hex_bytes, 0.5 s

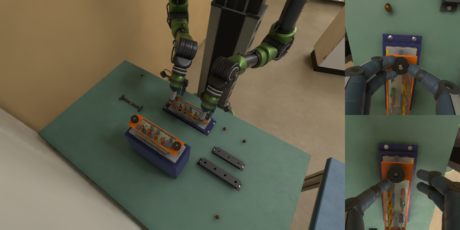R 12 677 521, 0 100 0, 45 0 89, 44, tips 0 -30 145, 12 31 147, -12 31 146. L 137 682 417, 0 100 0, -60 0 -80, 15, tips 0 16 144, 12 -19 146, -12 -14 145. Base. Camera 763, -1 85 53, 100 2 0

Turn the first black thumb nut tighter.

93A82D802800800800A3D8007F08088008008008008008008057FE800800800800FF68008008008008008008007F2807800800800
